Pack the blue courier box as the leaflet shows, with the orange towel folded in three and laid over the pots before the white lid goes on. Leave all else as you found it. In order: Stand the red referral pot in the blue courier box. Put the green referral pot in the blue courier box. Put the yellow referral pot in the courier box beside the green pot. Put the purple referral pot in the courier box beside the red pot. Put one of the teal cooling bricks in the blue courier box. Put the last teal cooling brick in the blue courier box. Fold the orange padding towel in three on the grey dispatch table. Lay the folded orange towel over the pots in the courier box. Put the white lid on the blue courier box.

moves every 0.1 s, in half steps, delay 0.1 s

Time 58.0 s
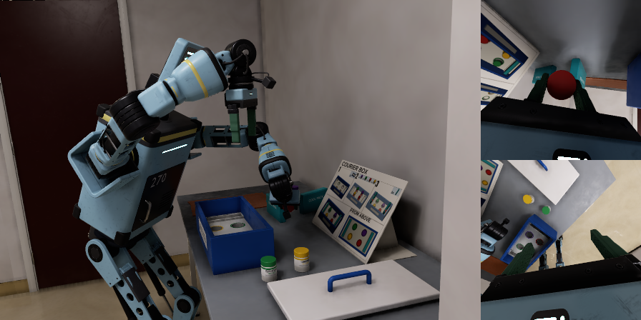C511 R500532496500600501462501407110e433513480 L539616606523566572405500530047e516542635

L435426459473504509500e492422516
L434436457472504511500e490428515
L434448457472504511500e490448515
L438464458470506512500e497472523
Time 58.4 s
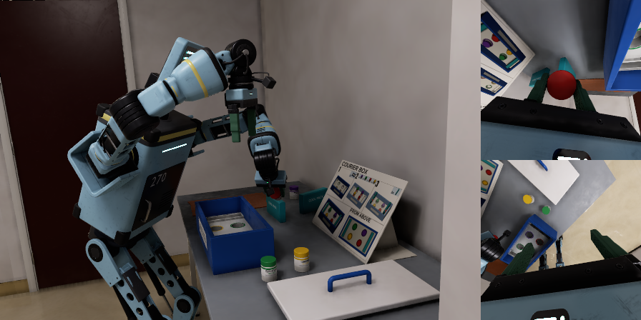C511 R500533496500600501462501407110e433513480 L523600596520582554406500534047e514528639

L446474460469506514500e500482527
L451484465468506515500
L451486465468506515500
L449492464468506515500
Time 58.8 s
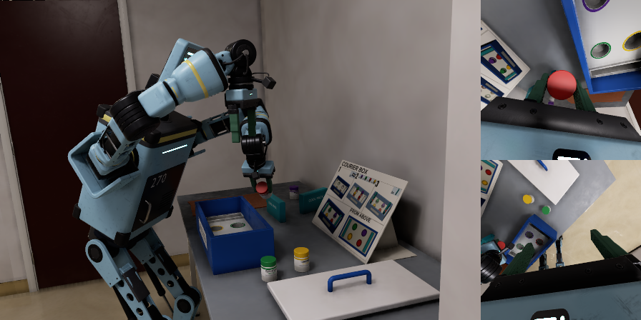C511 R500532496500600501462501407110e433513481 L513596589514593535408499539047e515525645

L445496462468506515500
L447498463468506515500
L449502464468506515500
L449506464467506517500
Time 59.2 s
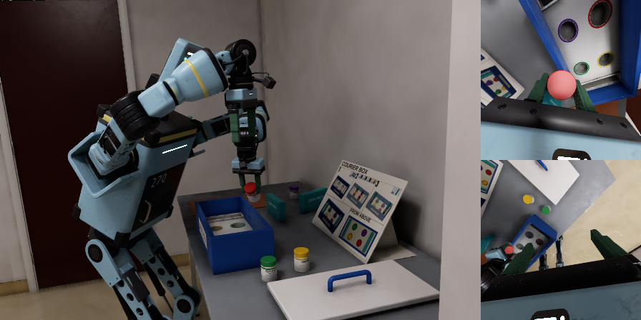C511 R500532496500600501462501407110e433513480 L502596581504599511410499543047e516529650

L451510465468506515500
L451512467468506515500
L453514468468506515500
L453520468471506515500
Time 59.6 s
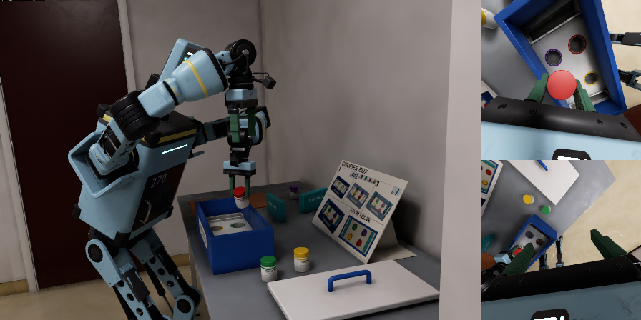C511 R500532496500600501462501407110e433513480 L491598574492599487412499548047e518536655

L451530467473506514500
L451542467476504513500
L452550470480504513500
L457552474484504510500
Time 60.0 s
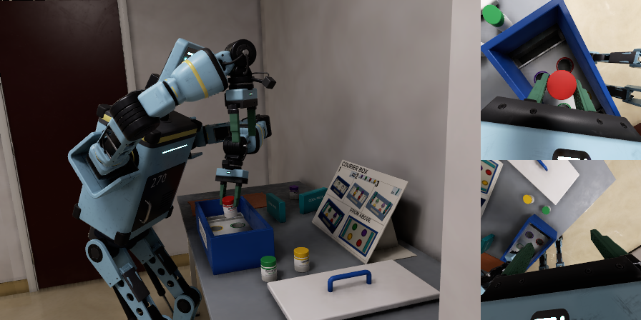C511 R500532496500600501462501407110e433513480 L481605567482593469414500551047e519547655

L465550481485504508500
L478536487488502505500
L491516496
hold
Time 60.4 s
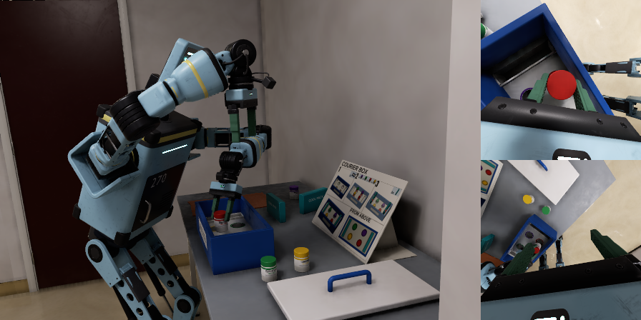C511 R500532496500600501462501407110e433513480 L474615563476589461415500553047e519555654

hold
hold
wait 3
L503518499508500497500
L504536497515500492500e496496462
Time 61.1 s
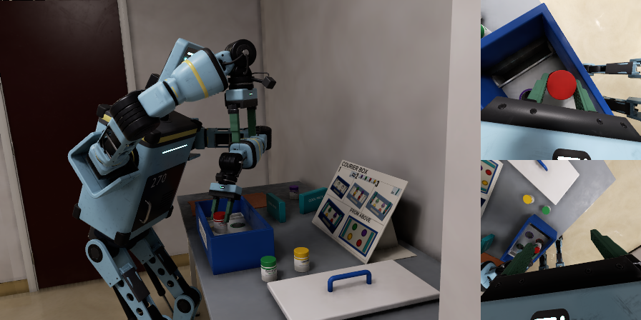C511 R500532496500600501462501407110e433513480 L474615563477589462415500553047e519555653

L502538496516500490500e496494458
L503532499514500489500
L500526500510500494500
L501516498
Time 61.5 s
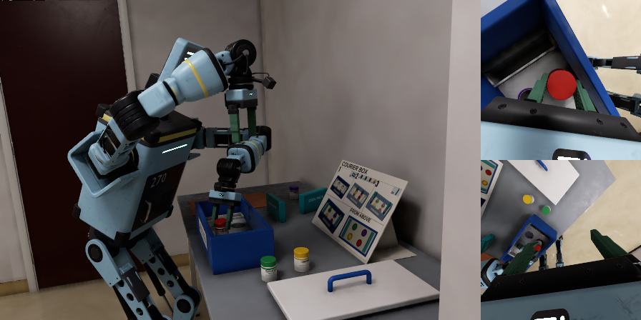C511 R500533496500600501462501407110e433513480 L475623563483595472415500553047e518555645

L495510496
L493506492497500501500
L497506496493500505500
L502510501487500509500
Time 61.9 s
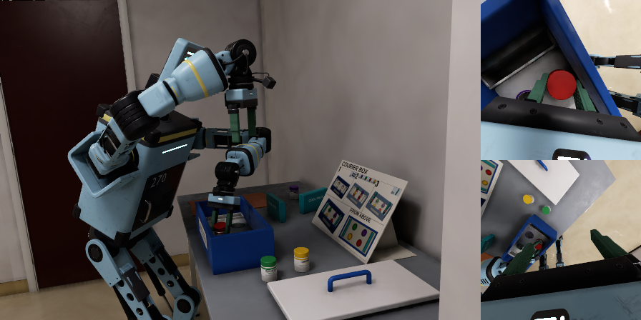C511 R500532496500600501462501407110e433513480 L474625561483594472415500553047e518557645

L504520506484500510500
L505524507485500508500
L504528506490500506500
L503528504
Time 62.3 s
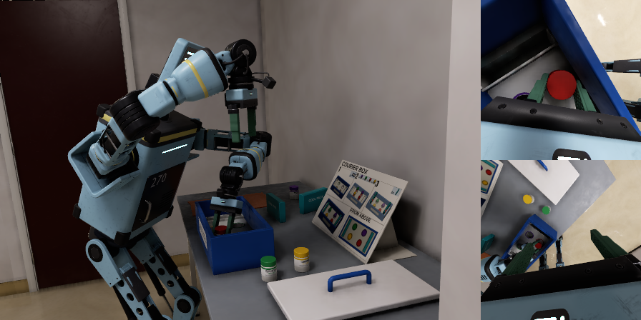C511 R500532496500600501462501407110e433513480 L475630563476589462415500553047e518563653

L501518503
L500506500
hold
hold
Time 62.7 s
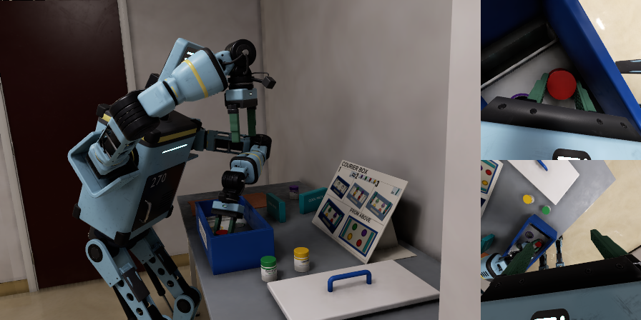C511 R500532496500600501462501407110e433513480 L475632563476589461415500553047e518565654

L500500500
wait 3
L500500500500500500511
hold
hold
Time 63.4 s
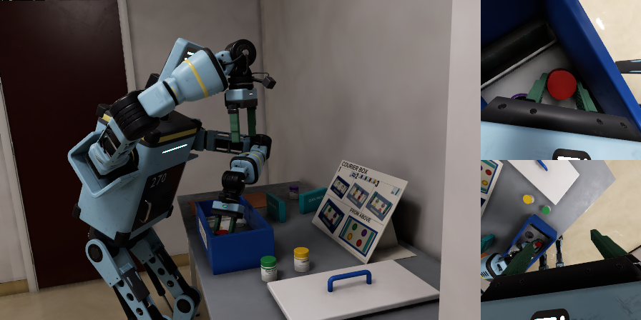C511 R500532496500600501462501407110e433513480 L475632563476589462415500553058e518565653

hold
R501510503500498500497 L500490500
R505538509500494500500e493504492 L500464500
R509568513500488500496e494516486 L504440502500498500500
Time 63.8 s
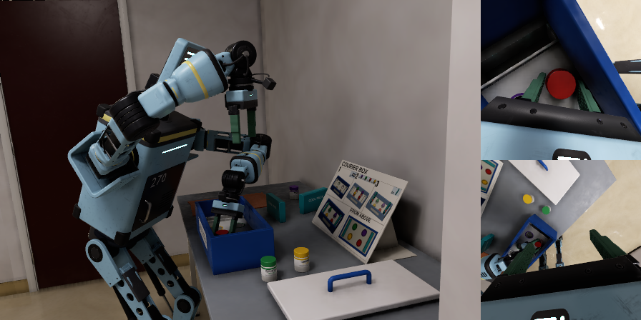C511 R500536497500600501464501407107e432513480 L475629563476589461415500553058e518563654

R513590520500484500500e502532483 L510428512500494500500
R514604522500482500495e504540482 L517432528500488500503
R515606523500480500500 L532444549503476499500
R514606525502480501493 L542458565503466499500
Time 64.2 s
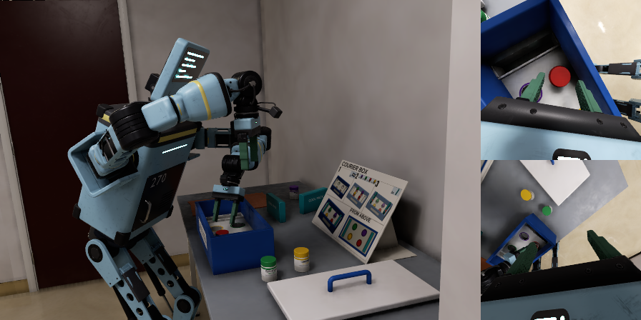C511 R504560502500600500479500402092e433521476 L480613571482590459409500541061e519554662

R514606525502478501500 L546464574503464499500
R514606522500476500493e514546494 L549464577502464501503
R514606522501476498500e515542496 L551462578503464499500
R515606523501476498494e517542502 L548464575504464500500
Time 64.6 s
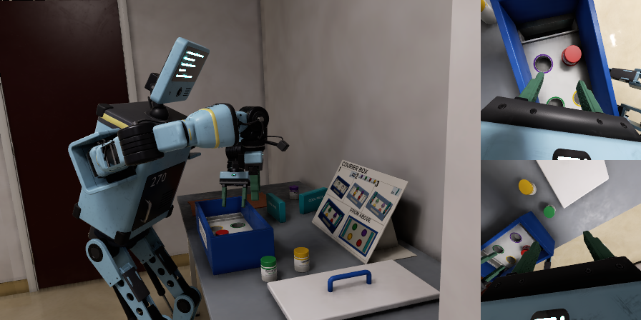C511 R507580506500600500494500400084e437531475 L490606586493590457401500517064e515548684

R513608524500476500500 L539472566504464502500
R515598523500478500500 L536472553502464501505
R513594520500480500500 L532480549504464502500
R514588518501484498500 L531478546504464500500
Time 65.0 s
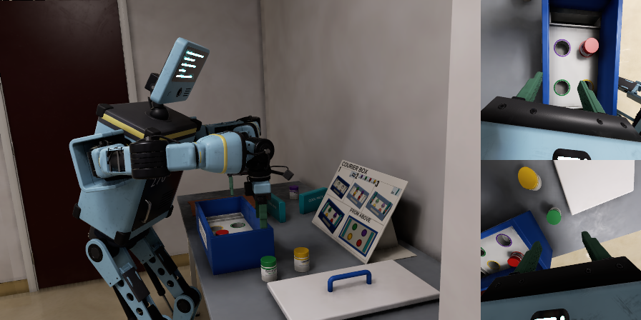C511 R510603511499600500511500401078e442542477 L498600599503591458401499490069e509546698

R511586519501486498500e522534515 L530478548504464500500e475484541
R511582519500486500500e519534516 L532478549502464501504e473484542
R510570516500488500500e517534515 L531478551502464501500
R507554512500492500500 L533478552504464502500
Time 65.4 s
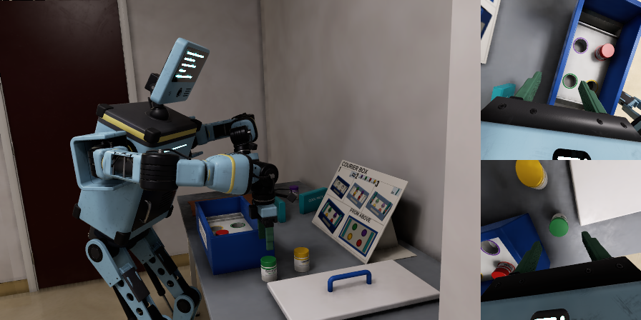C511 R512620514499600500521500402078e446550480 L505595610514592462407499463073e502543708

R504526506 L533476552504464502500
L534476554502464501504
L534476554503464499500
L534476554504462500503
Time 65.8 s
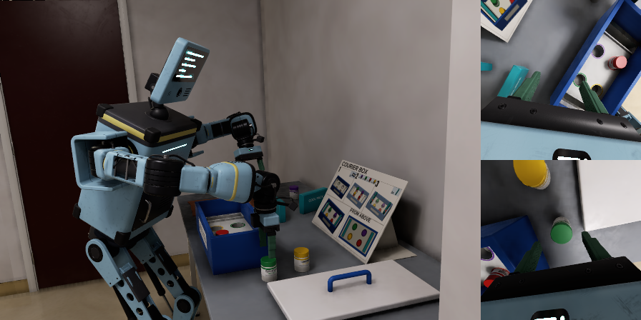C511 R513624515499600500522500403078e447552481 L512590621523592469421499439077e495543716

L534474557504462502500
L535474560502464501500
L538472563502464501500
L540470569504464502500
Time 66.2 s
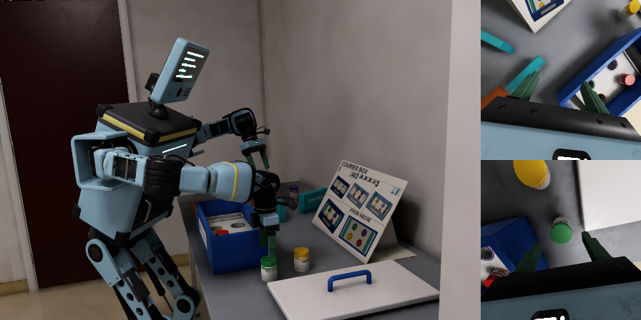C511 R513624515500600500522500403078e447552481 L520584635530593478441500419080e489543722

L543468572503464504500
L544466573501462503500
L543466575502462501500
L542468574502466501500
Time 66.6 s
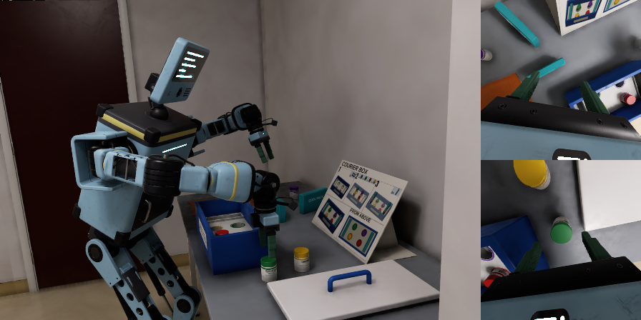C511 R513624515500600500522500402078e447552481 L529577651533594487466499406080e482544727

L537472565502470501500
L528478547502478501500
L514490522502488501500
hold
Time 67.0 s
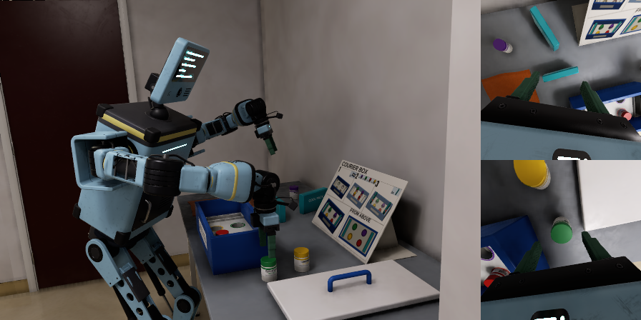C511 R513624515500600500522500402078e447552481 L535572661533594493482500402080e480544729

L500500500
hold
hold
R503524499500498500496
R503548499499498497492
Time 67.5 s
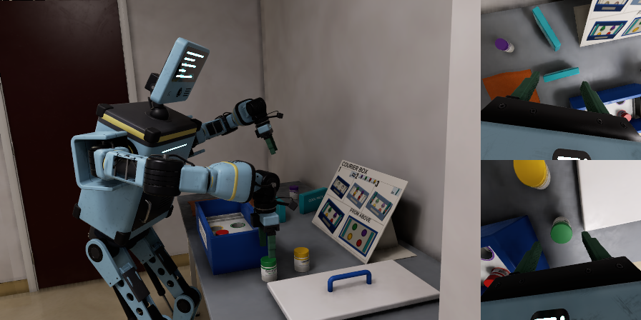C511 R513625515500600500523500403074e447553481 L535572661533594494482500402080e480544728

R501556498
R503546499
R503528499
hold
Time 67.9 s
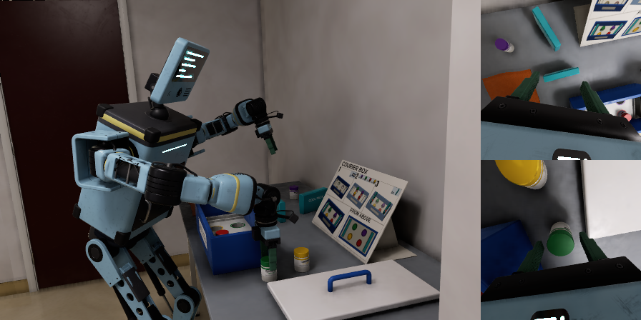C511 R513635515500600500523500403070e447558482 L535572661533594494482500402080e480544728

hold
hold
hold
R500500500500500500471
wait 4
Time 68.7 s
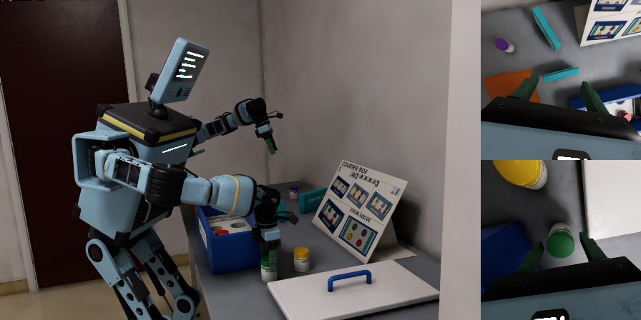C511 R513635515501600500523500403053e447558482 L535572661533594494482500402080e480544728

hold
hold
hold
R497486501500502500492
R495460502e495474491
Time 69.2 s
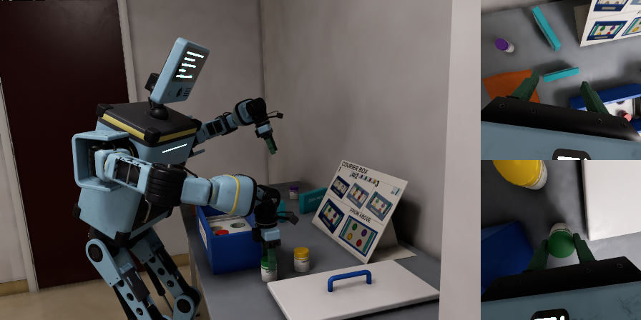C511 R513635515501600500523500403047e447558482 L535572661533594494482500402080e480544728

R485432504e486458482
R469412509e479452479
R459402511e472448475
R456402512e469448476
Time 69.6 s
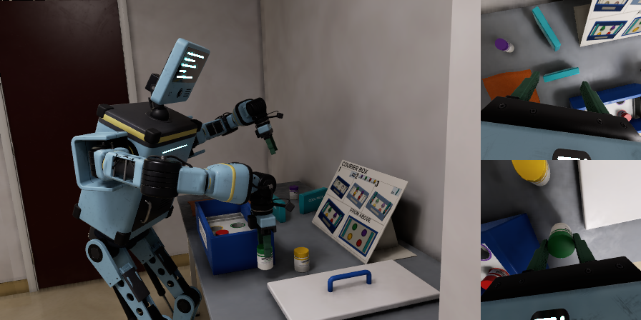C511 R509619516501600500522499403047e443548477 L535572661533594494482500402080e480544728

R454406517e475452483
R455404524e478450489
R453412537
R453422555501500503500
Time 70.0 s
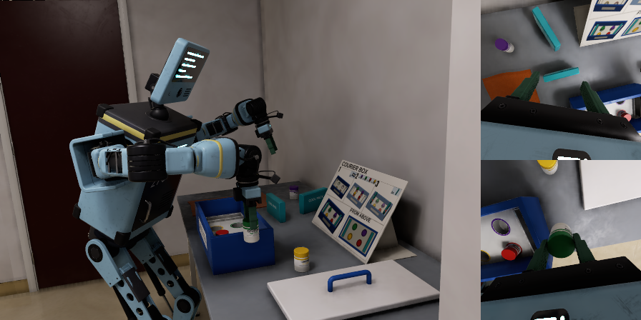C511 R499599521501600500522499403047e437538474 L535572661533594494482500402080e480545728

R456440572
R460458587
R463476598e536476536
R469494603e545478549
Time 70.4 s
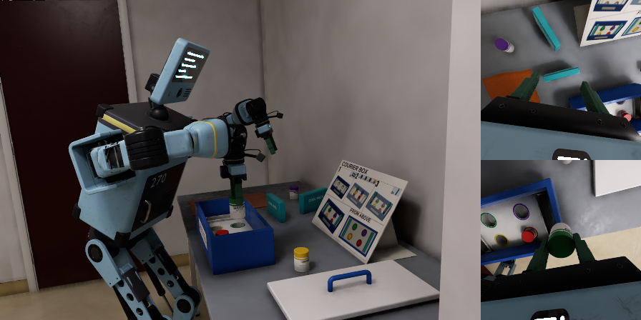C511 R490587537501600500522499403047e442531479 L535572661533594494482500402080e480544728

R476508604e551486554
R481520602e555498560
R489524595e553502564
R494530584
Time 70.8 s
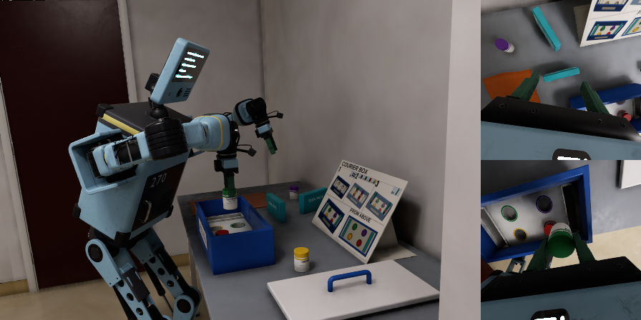C511 R485589560500600500522499403047e454530492 L535572661533594494482500402080e480545728

R500532573
R502536568
R505542567
R506544565
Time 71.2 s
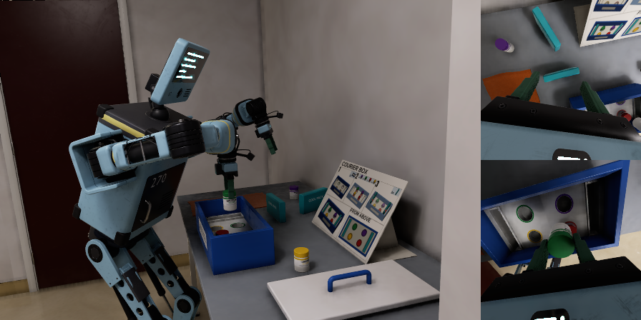C511 R485598578500600500522500402047e463534505 L535572661533594494482500402080e480545728

R509546564e529522559
R509546563e526520562
R510546561
R510548561
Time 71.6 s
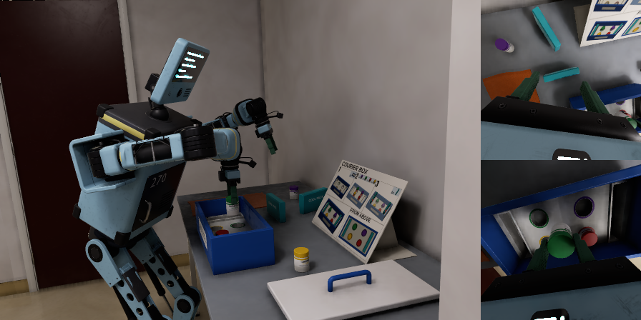C511 R488608591500600500522500402047e469539519 L535572661533594494482500402080e480544728

R511546559
R509540554
R507528539
R502512519
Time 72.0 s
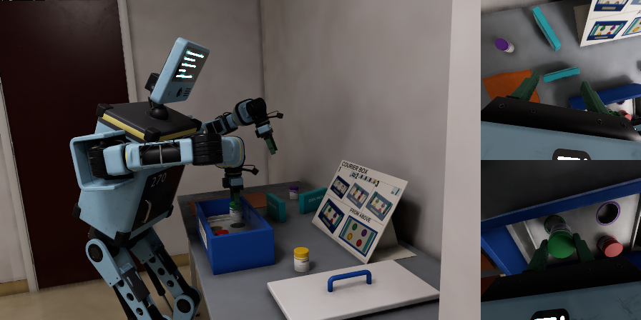C511 R489617602500600500522500403047e472546530 L535572661533594494482500402080e480544728

R501502503
hold
hold
hold
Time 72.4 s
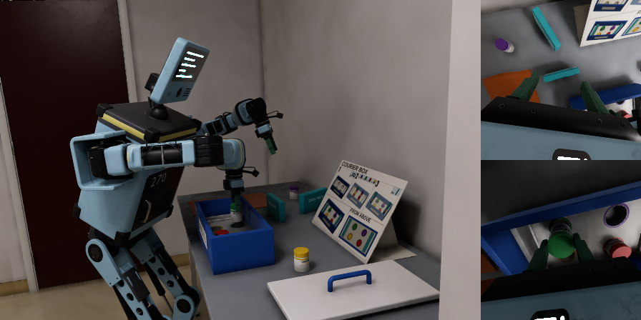C511 R490618603500600500522500402047e472546530 L535572661533594494482500402080e480544728

hold
hold
R500512500
R501526503
R501528503501500498500
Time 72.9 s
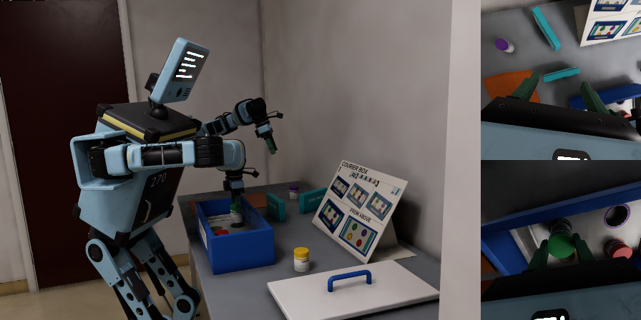C511 R490620603500600500522500403047e472548531 L535572661533594494482500402080e480544728

R500522500
R500524500e501506503
R500530500
R499532502
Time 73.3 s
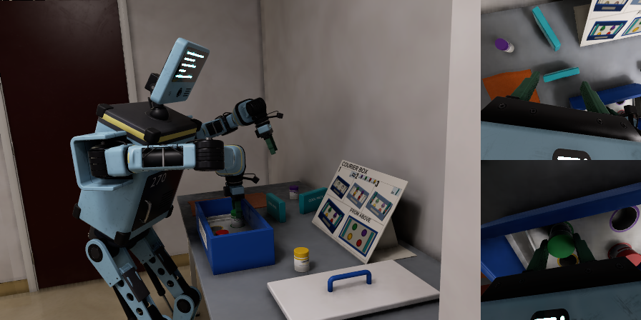C511 R490626603501600500522500402047e472550532 L535572661533594494482500402080e480545728

R499530502
R500520500
hold
hold
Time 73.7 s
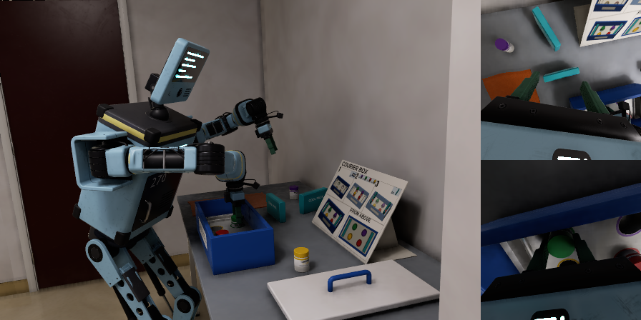C511 R490630603501600500522500402047e472553532 L535572661533594494482500402080e480545728

R500502500500500500511
L500500500
hold
hold
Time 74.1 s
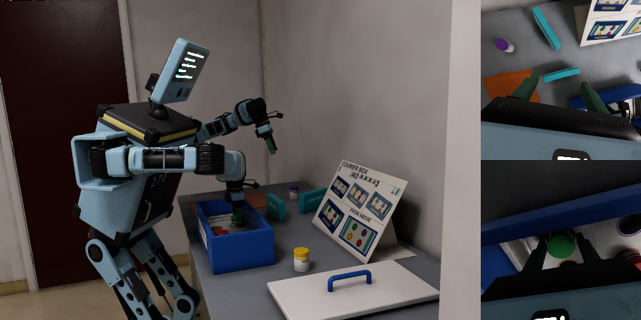C511 R490631603501600500522500402058e472553532 L535572661533594494482500402080e480545728

R500484500
R500458500
R504436495
R510422485e496452480
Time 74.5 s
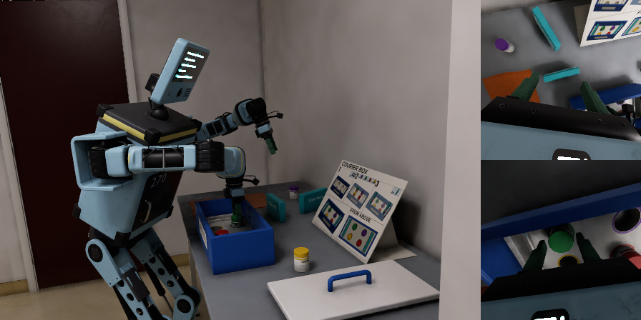C511 R490620603501600500522500402058e472549531 L535572661533594494482500402080e480545728

R524424465500500500503e493452465
R539436443501500498500e488460452
R550456424502500496506
R559474415502500496500
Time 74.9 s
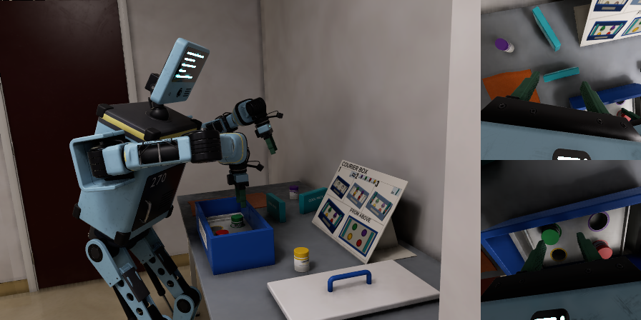C511 R498608592503600501522500403066e469540521 L535572661533594494482500402080e480544728

R561488412500500496505
R561494412501500494500
R561502412501500494504
R561508412501500494500e482506455
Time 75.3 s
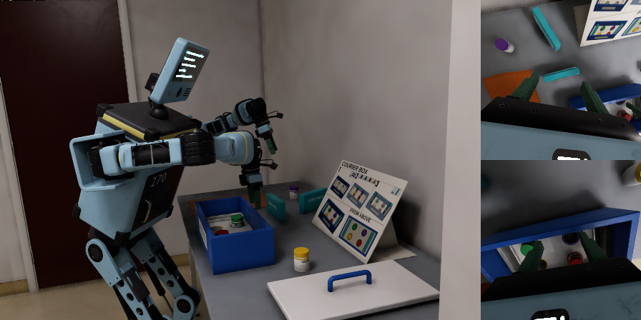C511 R512607570507600502522500403075e465541508 L535572661533594494482500402080e480544729

R560514414501500494503e485506463
R558518417
R553522424500500496500
R550524429
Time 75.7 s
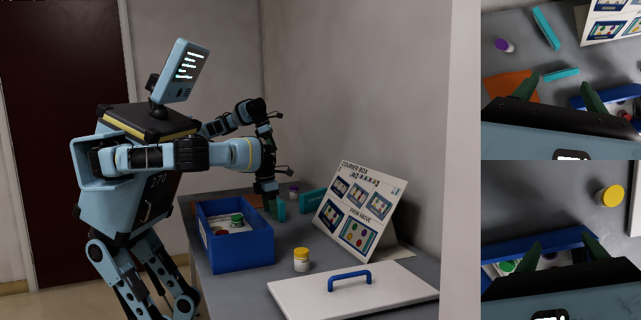C511 R523611554510599503523500403078e462544501 L535572661533594494482500402080e480545728

R548530430502500496500
R547532432502500496500
R546534433500500496500e499520497
R545536435500500496500
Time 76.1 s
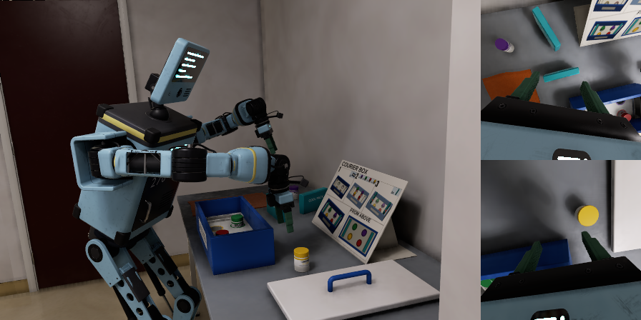C511 R533618539512599504523501403078e461550499 L535572661533594494482500402080e480545728

R542534441
R537532447499500497500
R527520462
R511510483
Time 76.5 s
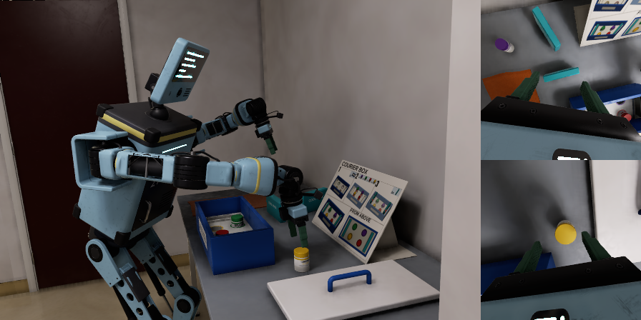C511 R541624528513599504523501403078e462555501 L535572661533594494482500402080e480544728

hold
hold
hold
hold
R502522501501500498496
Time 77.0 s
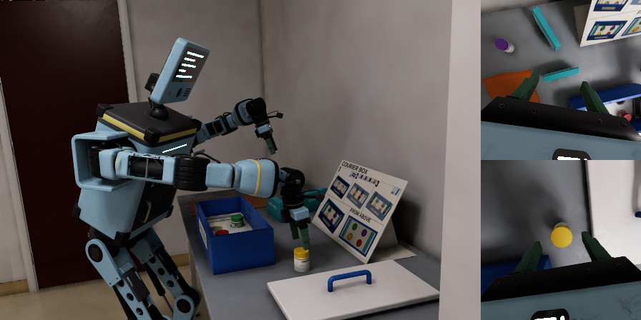C511 R541624527514599503523500403078e462555501 L535572661533594494482500402080e480544728

R502544501501500498492
R502554501
R503544499
R500528500
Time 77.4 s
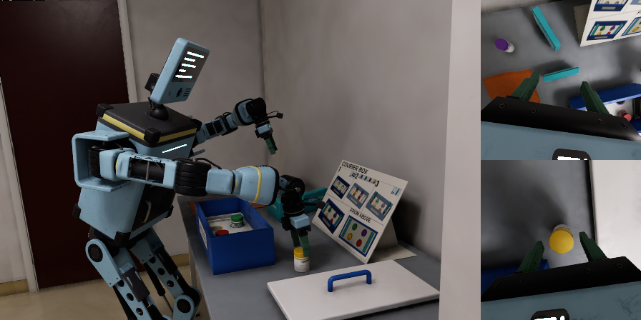C511 R541633527514599504523500403070e462561503 L535572661533594494482500402080e480544728

hold
hold
hold
hold
R500500500500500500471
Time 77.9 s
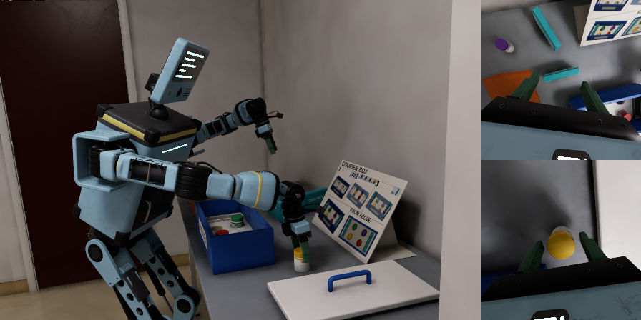C511 R541635527515599504523500403070e462562503 L535572661533594494482500402080e480544728

hold
hold
hold
hold
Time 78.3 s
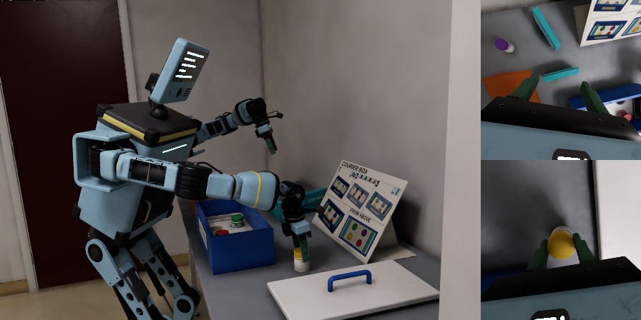C511 R541635527515599504523500403047e462562503 L535572661533594494482500402080e480544728

hold
R500484500500500500492e500484496
R497458501e499468488
R492428507500498500500
R484406514500496500500
